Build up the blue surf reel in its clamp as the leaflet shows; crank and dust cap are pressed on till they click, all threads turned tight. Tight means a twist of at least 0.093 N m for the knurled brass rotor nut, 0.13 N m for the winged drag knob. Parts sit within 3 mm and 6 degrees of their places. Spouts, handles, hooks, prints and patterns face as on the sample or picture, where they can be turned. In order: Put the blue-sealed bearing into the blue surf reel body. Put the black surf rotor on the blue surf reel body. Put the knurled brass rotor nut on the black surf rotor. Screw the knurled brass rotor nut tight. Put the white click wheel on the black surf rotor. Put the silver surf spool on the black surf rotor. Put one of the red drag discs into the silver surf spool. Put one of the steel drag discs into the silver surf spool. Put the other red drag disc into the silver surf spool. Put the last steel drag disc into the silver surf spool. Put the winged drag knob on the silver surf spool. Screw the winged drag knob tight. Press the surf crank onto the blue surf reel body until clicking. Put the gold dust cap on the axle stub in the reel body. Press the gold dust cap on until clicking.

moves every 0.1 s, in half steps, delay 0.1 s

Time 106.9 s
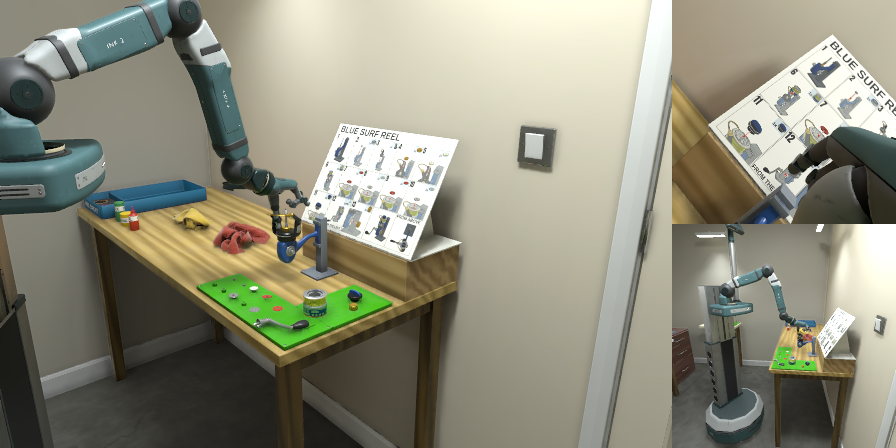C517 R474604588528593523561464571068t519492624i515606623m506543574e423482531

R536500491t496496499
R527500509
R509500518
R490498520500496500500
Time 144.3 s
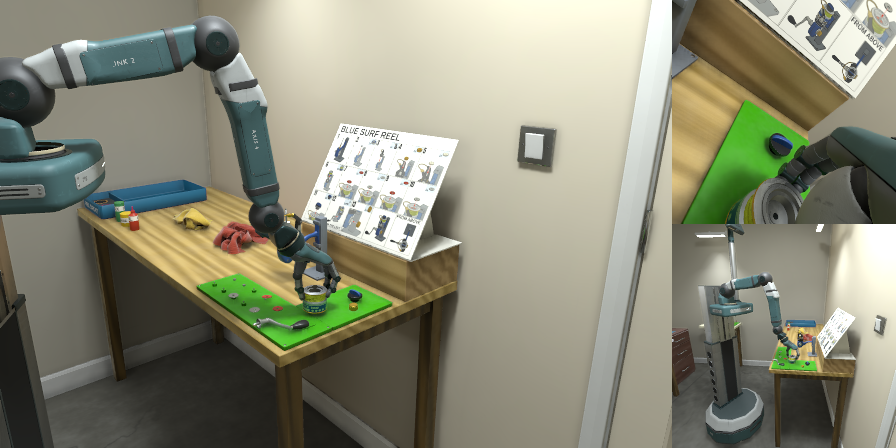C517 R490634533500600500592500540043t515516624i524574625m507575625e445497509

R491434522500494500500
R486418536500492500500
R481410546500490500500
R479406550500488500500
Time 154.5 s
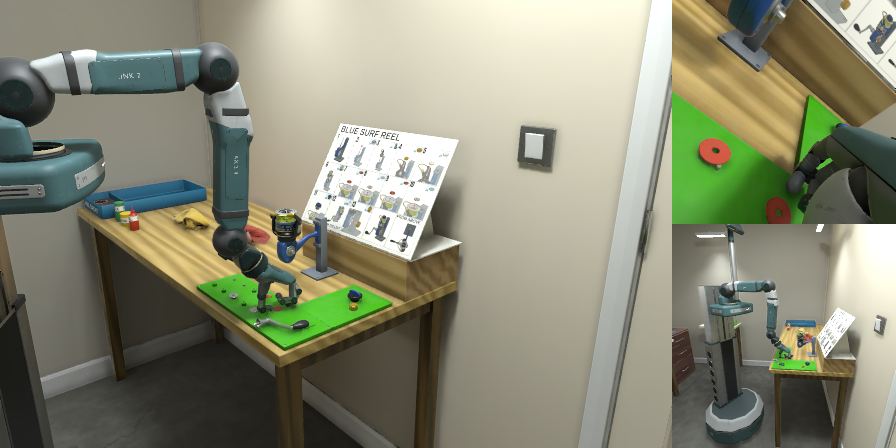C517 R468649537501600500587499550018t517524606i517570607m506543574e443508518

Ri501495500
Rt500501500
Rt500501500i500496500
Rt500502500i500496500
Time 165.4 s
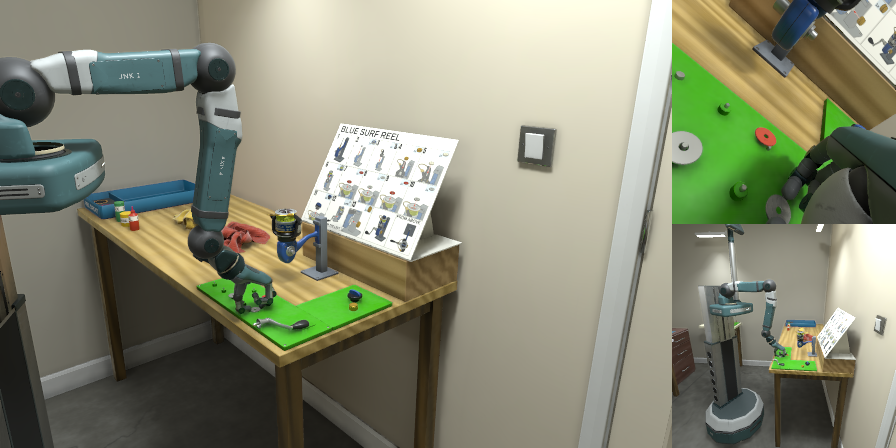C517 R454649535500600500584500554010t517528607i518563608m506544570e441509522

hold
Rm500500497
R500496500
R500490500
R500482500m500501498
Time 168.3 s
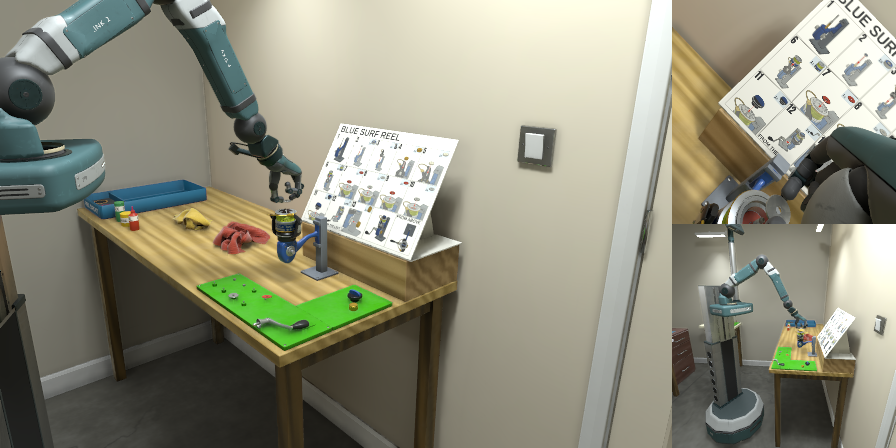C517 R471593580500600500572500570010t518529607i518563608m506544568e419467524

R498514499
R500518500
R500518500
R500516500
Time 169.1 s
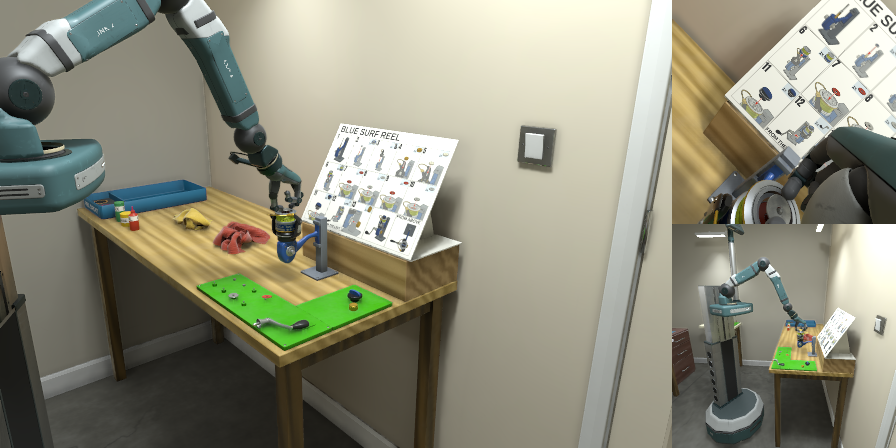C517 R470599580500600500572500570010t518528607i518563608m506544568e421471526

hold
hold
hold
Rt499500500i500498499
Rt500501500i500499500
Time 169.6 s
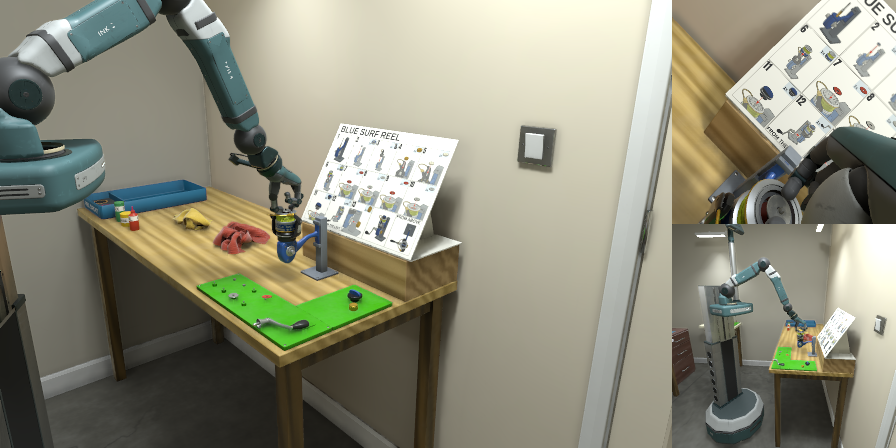C517 R470600580500600500572500570010t518528607i518563608m506544568e421471526

Rt500498500i500502500
Rt500495501i500505500
Rt499493501i499508500m500500502
Rt499497500i499506500m500500504
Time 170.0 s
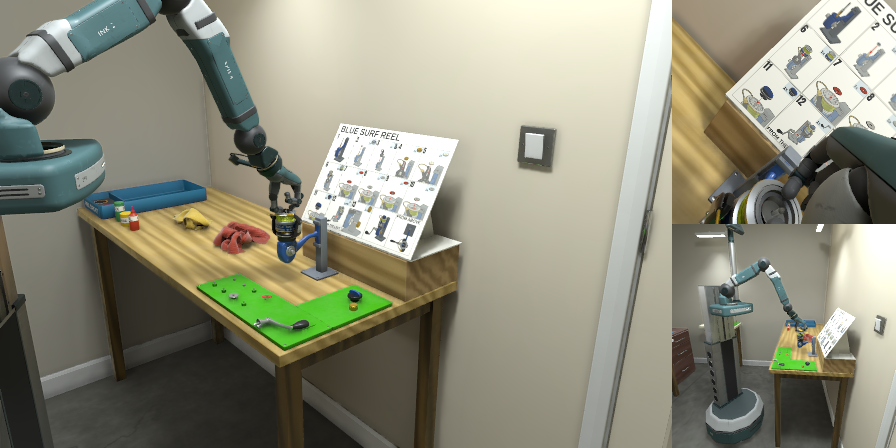C517 R470600580500600500572500570013t518527607i518565608m506544568e421471526

Rt499499499m500500505
Rm500500504
R501494498t500501499i500500499
R501482498
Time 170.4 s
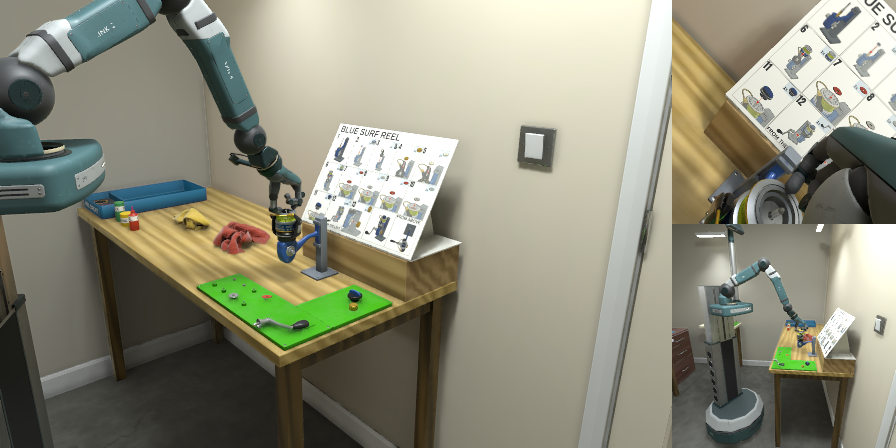C517 R470600580500600500572500570019t516523607i517570608m506543573e421471526

R500474500m500500501
R500472500
R500478500
hold
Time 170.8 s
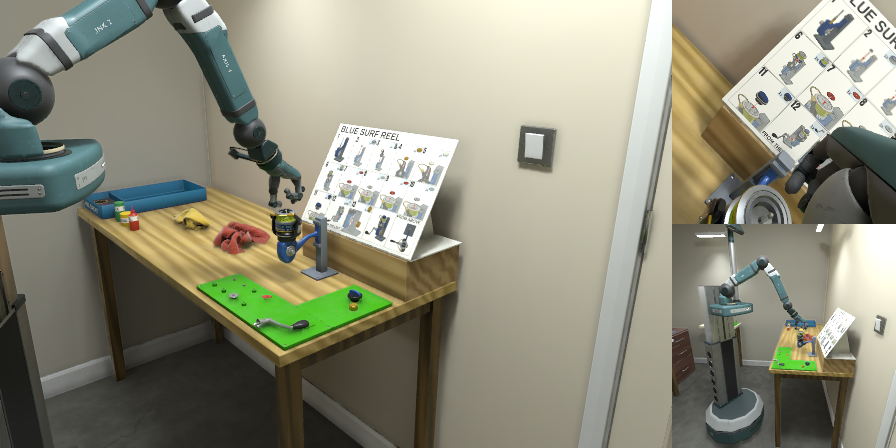C517 R470595580500600500572500570018t517524606i517570607m506543574e419468524

hold
hold
R501496489499502502500t499494500i499506500
R504494475499504502500
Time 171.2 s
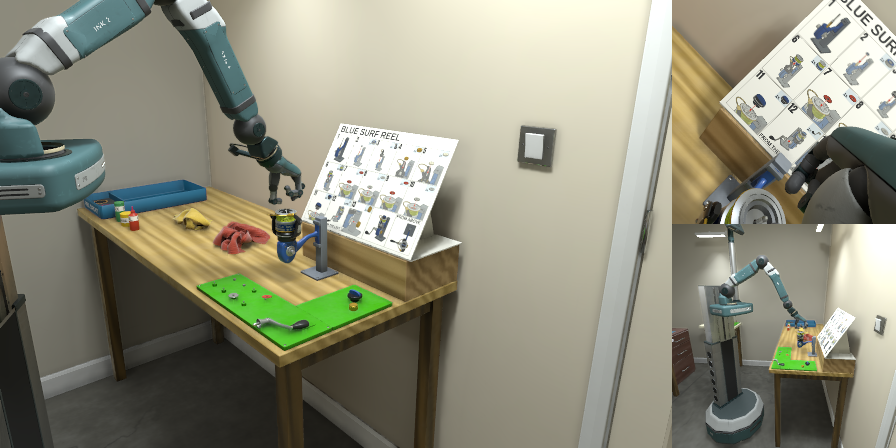C517 R470594579500600500572500570018t517524606i517570607m506543574e419467524

R507500450500508500500t500495500
R510508427500512500500t500498500
R508524414500514500500
R502542411500516500500
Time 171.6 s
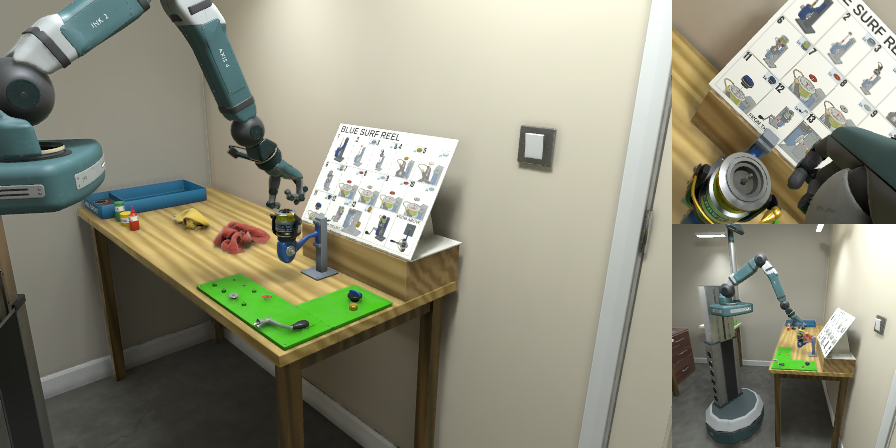C517 R472595568500600500576500565027t516518606i516576607m506543574e420465520

R495566421500512500500
R488582440500508500500
R479594462
R475598478
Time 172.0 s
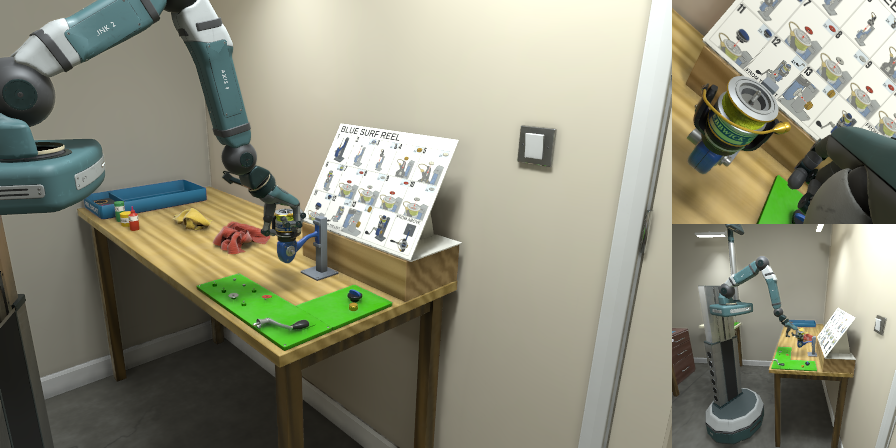C517 R470609553500600500581500558027t516518606i516576607m506543574e427471518

R471600490500498500500
R471600494500496500500
R472592497500496500500
R477580497500496500500
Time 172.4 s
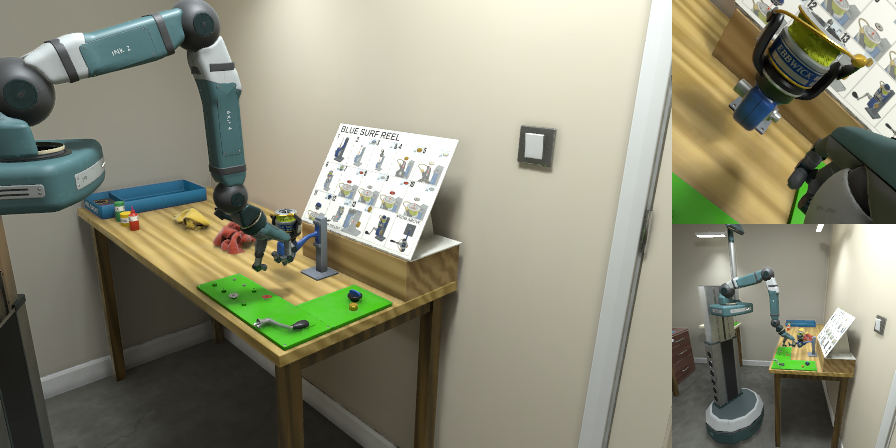C517 R464631551499600500580501560027t516518606i516576607m506543574e434488524

R483558498
R489536499
R494518499
hold
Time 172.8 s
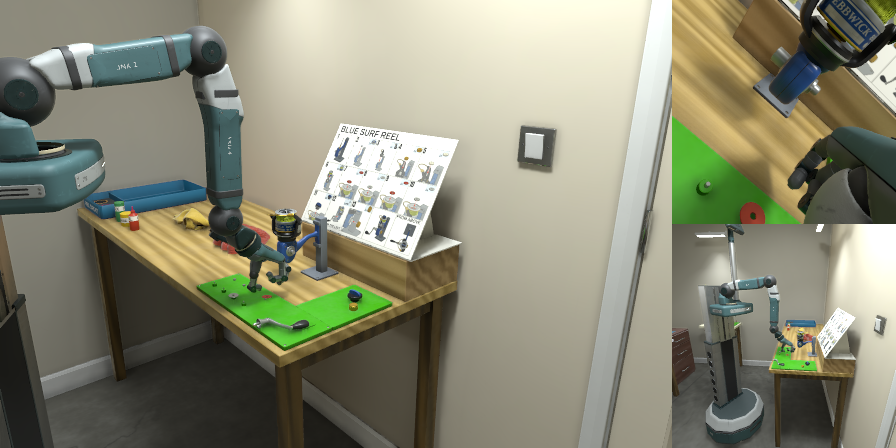C517 R461641551499600500579501561027t516518606i516576607m506543574e436500527

hold
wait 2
R498508504500498500500
R497516510501496498500
R499524511
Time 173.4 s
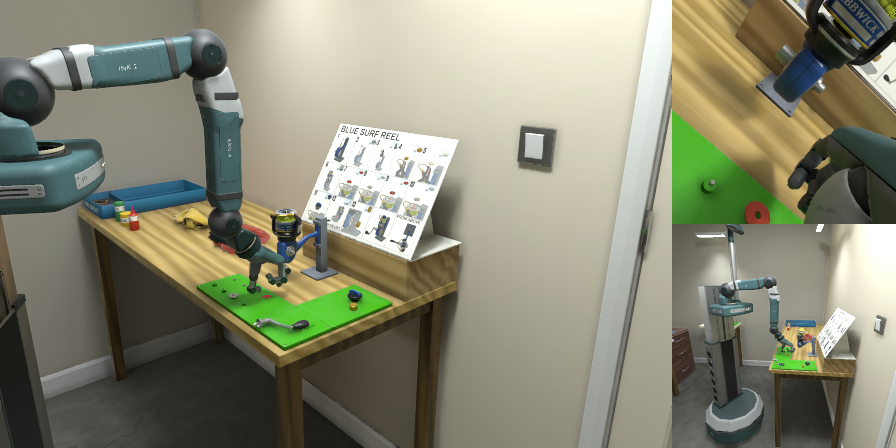C517 R460643551500600500579501561027t516518606i516576607m506543574e436502527

R500526509500498500500
R500524504
R499518502
R498510499
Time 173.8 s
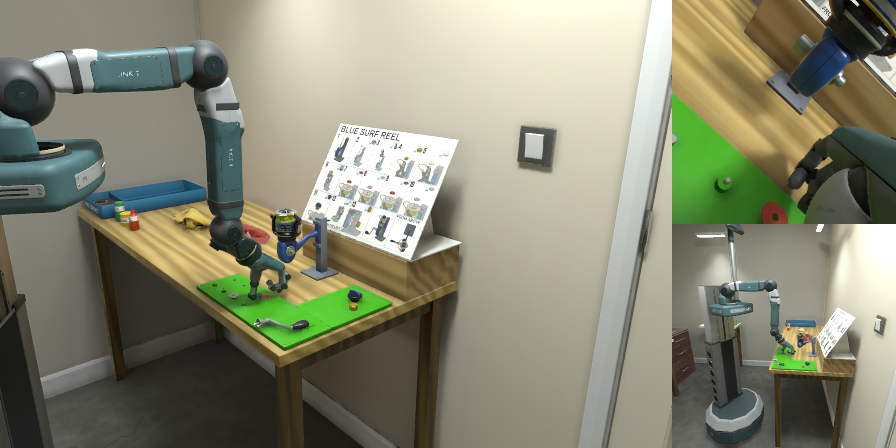C517 R460648553500600500578500562027t516518606i516576607m506543574e436507529

hold
R500502500t501505500i501495500
hold
hold
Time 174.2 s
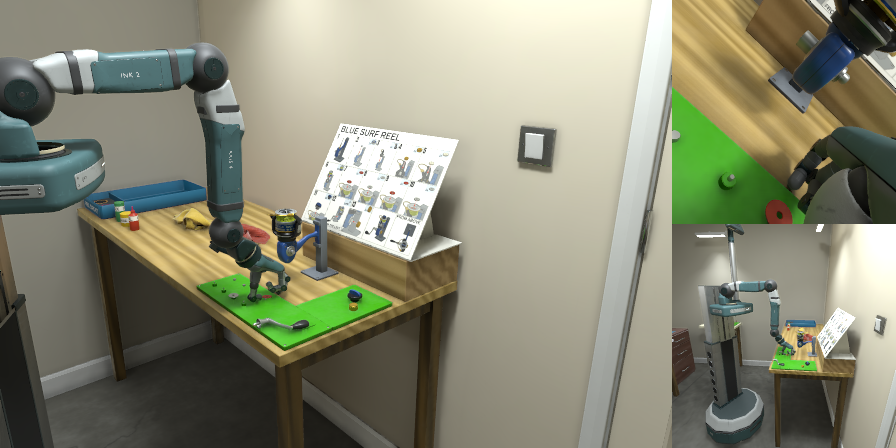C517 R460649553500600500578500562024t516520606i517574607m506543574e436508529

Ri500501500
hold
Rt500501500
Rt500498500i500498500
Rt500500499i500495499m500500498
Rm500500497
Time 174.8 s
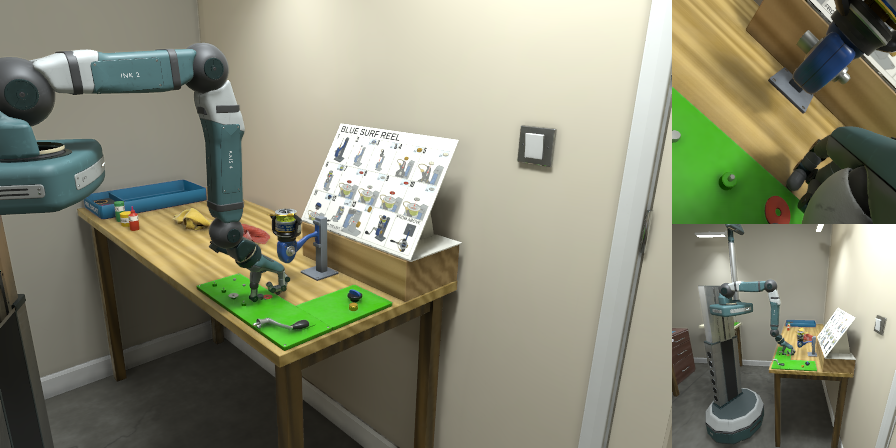C517 R460649553500600500578500562020t517523606i517574607m506543574e436508529

Rt500501500i501495499m500500497
Rt500501500m500500497
Rt500501500m500500497
Rt500501500m500500497
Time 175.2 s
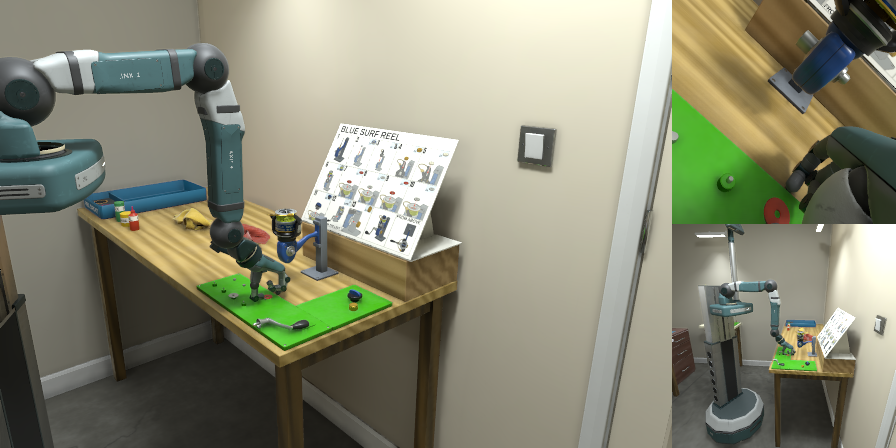C517 R461649553500600500578500562019t517524606i517572607m506544570e436508529

Rm500500497
Rm500500497
Rm500500497
Rm500501498
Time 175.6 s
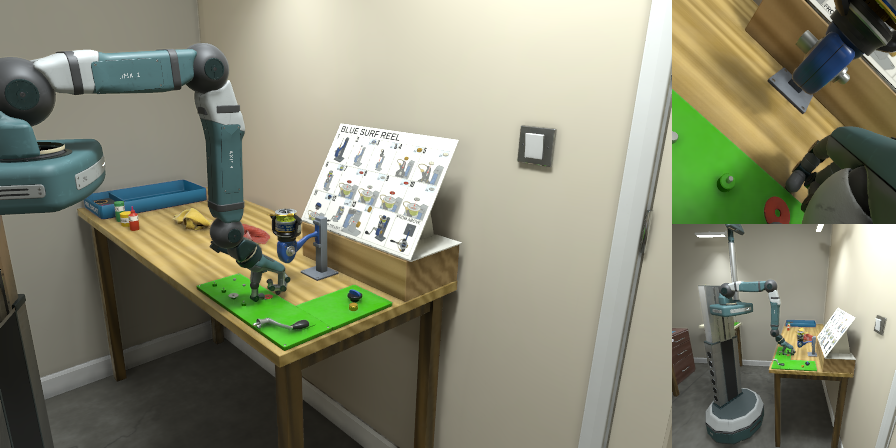C517 R461649553500600500578500562019t517524606i517572607m506544567e436508529

Rm500501498
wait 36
Ri500496499m500500501
Rt500499500i500498499m500499504
R496496498t500497501i500499500m500498508
R497490496i500501500m500499508
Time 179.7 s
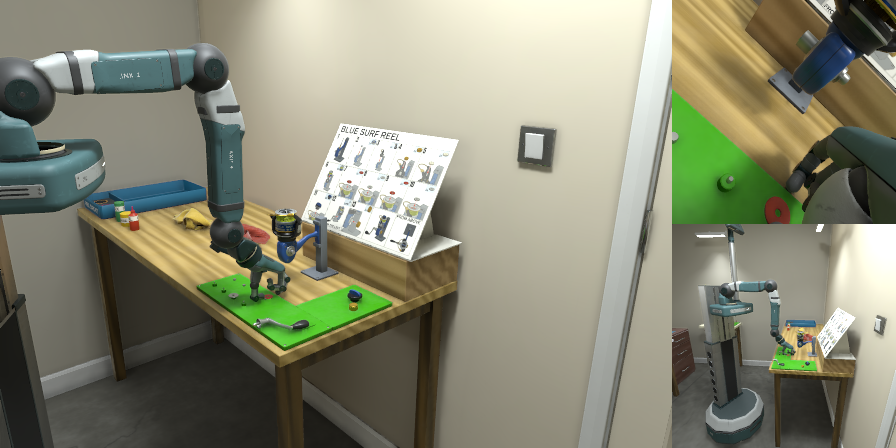C517 R460649553500600500578500562019t517524606i517572608m506544567e436508529

R496484498t500499501i500498500m500500506
R495482497i500499500
R494486499
hold
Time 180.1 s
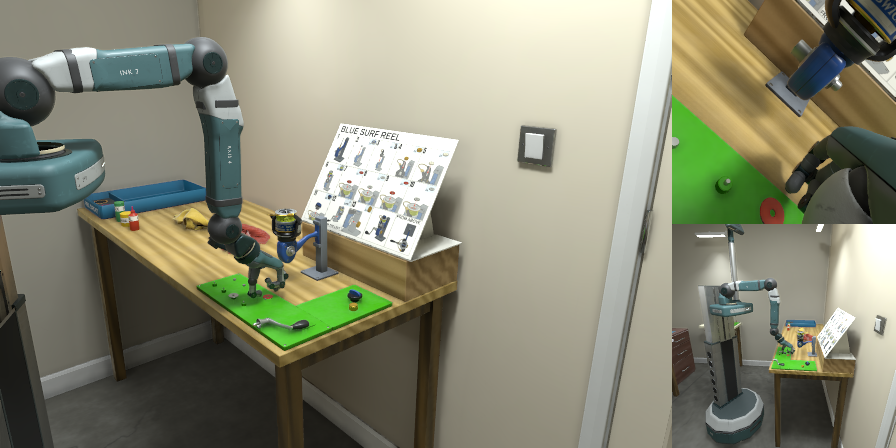C517 R459646553500600500578500562020t517522607i517571607m506543574e435506529

R500498500
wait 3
R502506501
R504514502
R502518501
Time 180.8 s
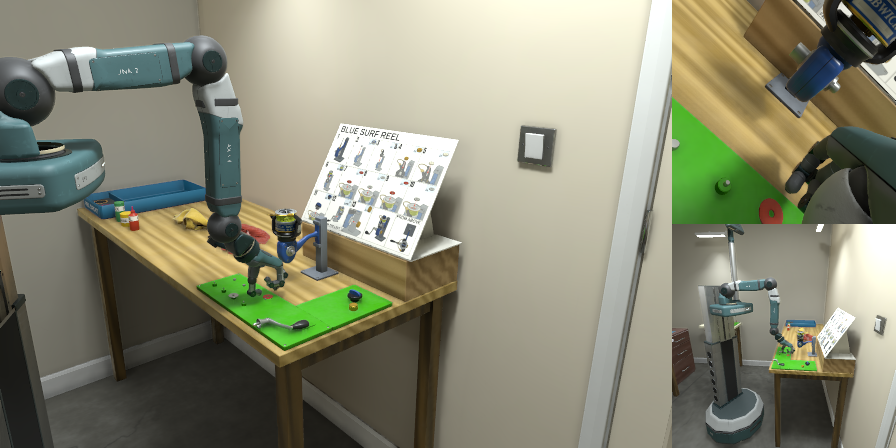C517 R459646553500600500578500562020t517523607i517571607m506543574e435505529

R502516501
R500510500
hold
hold
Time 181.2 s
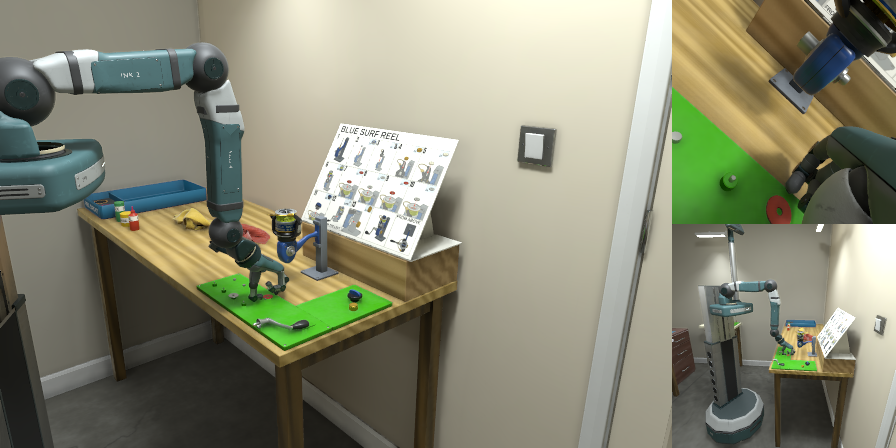C517 R460649553500600500578500562020t517523607i517571607m506543574e436508529

Rt501505500i501496501
hold
Ri501496501
Ri500495500
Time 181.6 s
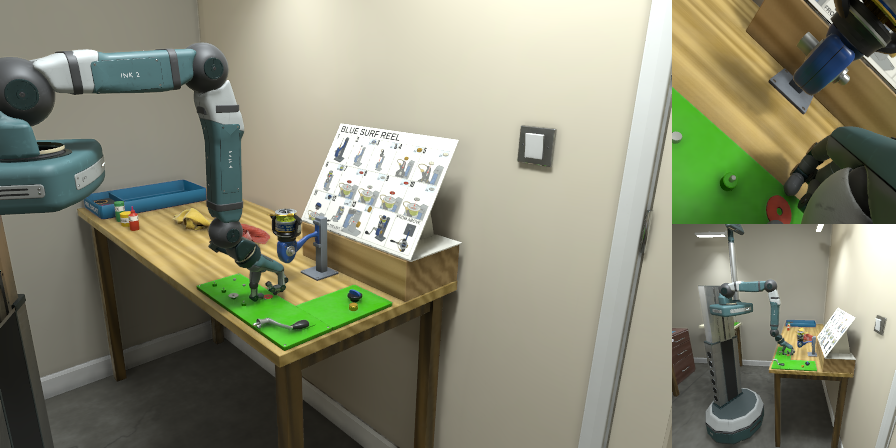C517 R460649553500600500578500562014t517526607i518567607m506543574e436508529

Rt500502500i500495500
Ri500495500
Rt500503500i500496501
Rt500500499i500499499
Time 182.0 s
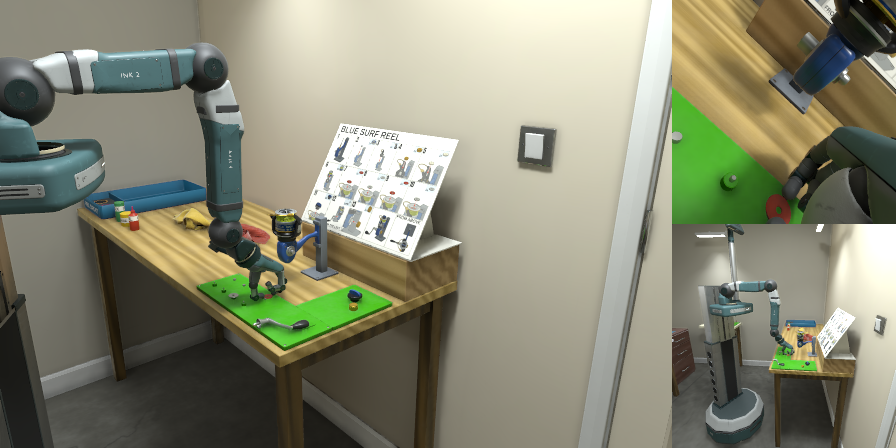C517 R460649553500600500578500562010t517528607i518563608m506543574e436508529

Rt500502498i500498498m500500497
hold
Rt500504499i500496499m500500497
Ri501495499m500500497
Rm500500497
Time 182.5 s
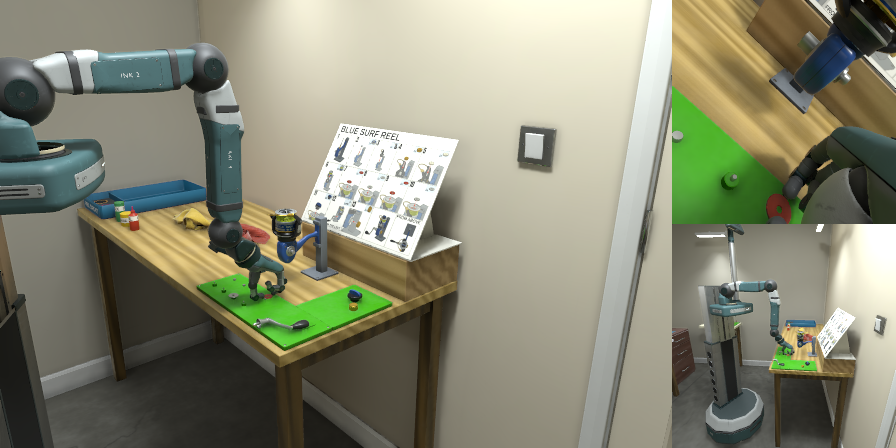C517 R460649553500600500578500562010t518528606i518564607m506543571e436508529

Rm500500497
hold
R500502500m500500497
R500496500
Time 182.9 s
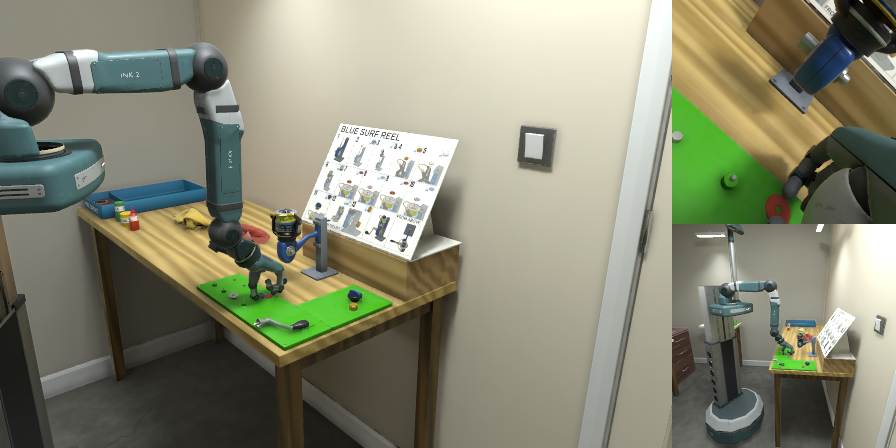C517 R460649553500600500578500562010t518529607i518564608m506543568e436508529

R500488500
R500478500t500502498i500496498m500501499
R503468499t500501499i500497499m500501500
R509446500m500500501
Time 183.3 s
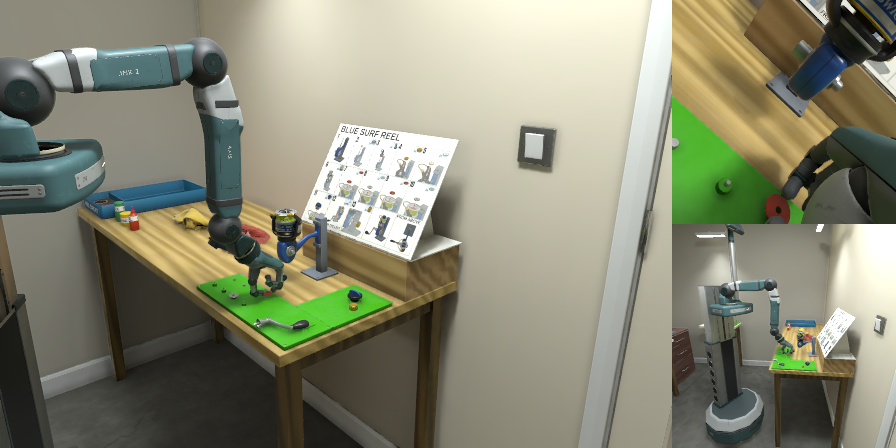C517 R460646553500600500578500563010t518529607i518563608m506544565e435506529

R514424503m500500502
R521408502500502500500
R528398503500504500500
R529394504
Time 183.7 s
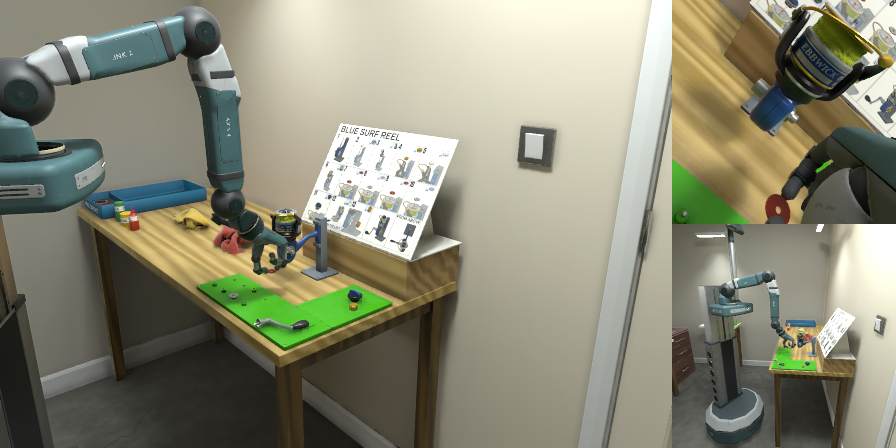C517 R463629554500600500579500562010t518529607i518563608m506544567e433492526

R530392506500502500500
R529394514
R527400527
R519414550499494502500
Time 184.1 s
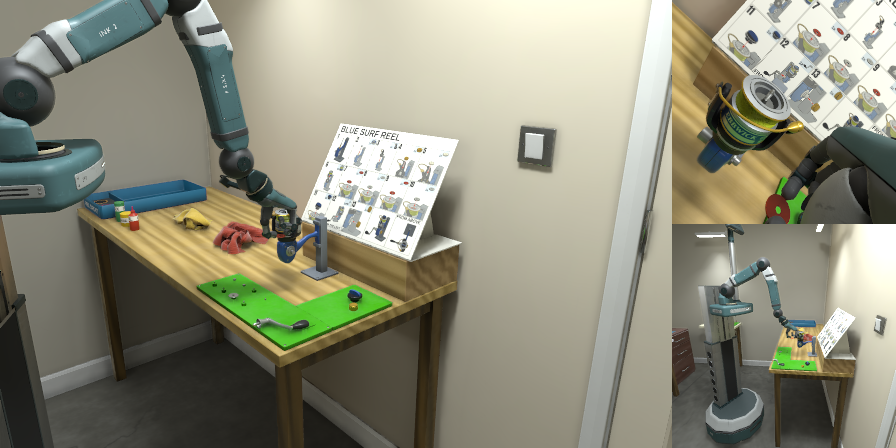C517 R469606556501600500580499560010t518529607i518563608m506544567e427472519

R512430573499488502500
R502456589500486500500
R495478589500486500500
R494494569500488500500
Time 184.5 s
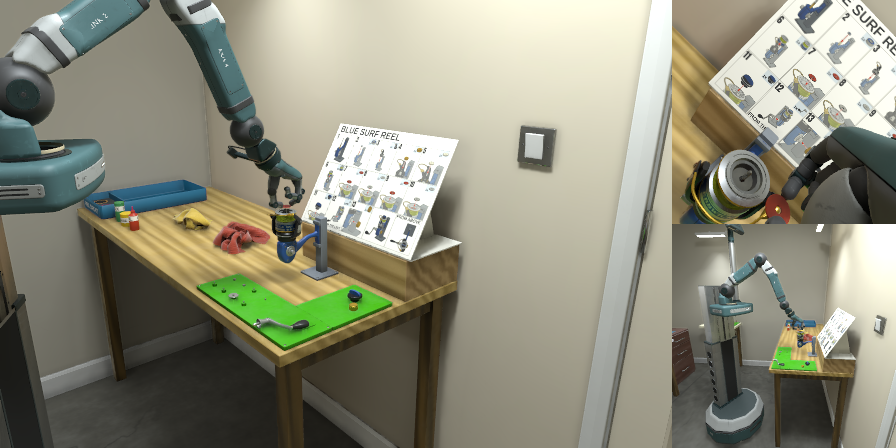C517 R471594572500600500575500567010t518529607i518563608m506544567e420464520

R493500544
R495502522
hold
hold
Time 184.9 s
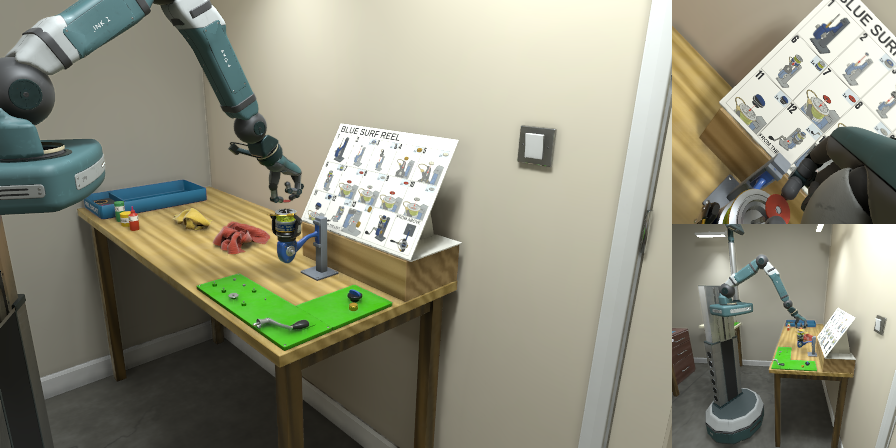C517 R471593580500600500572500570010t518529607i518563608m506544567e419466524

hold
R499506497
R499510497
R499514497
R501516498
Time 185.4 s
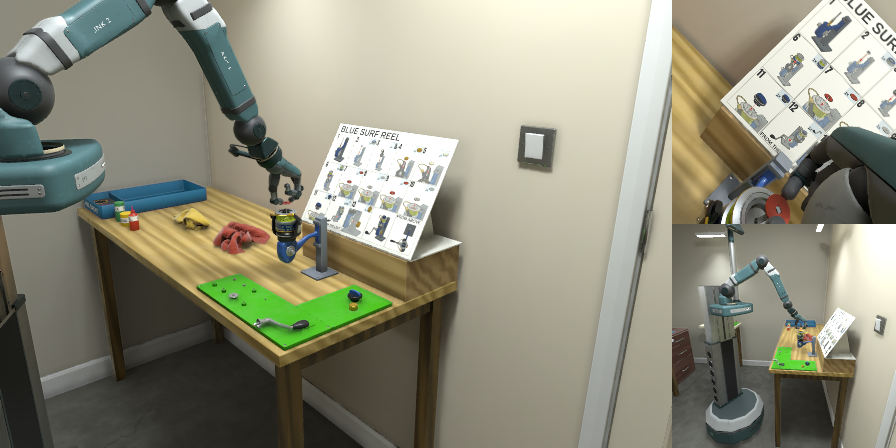C517 R470595579500600500572500570010t518529607i518563608m506544567e419467524

R500518500
R500516500
R500514500
R500512500
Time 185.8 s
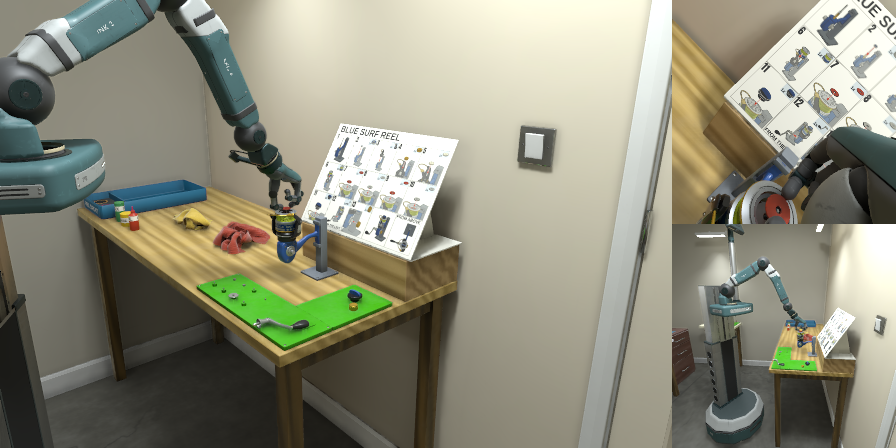C517 R470598579500600500572500570010t518529607i518563608m506544567e420470525

hold
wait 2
Ri500498499
Rt500499500i500499500
Rt500498500i500502500
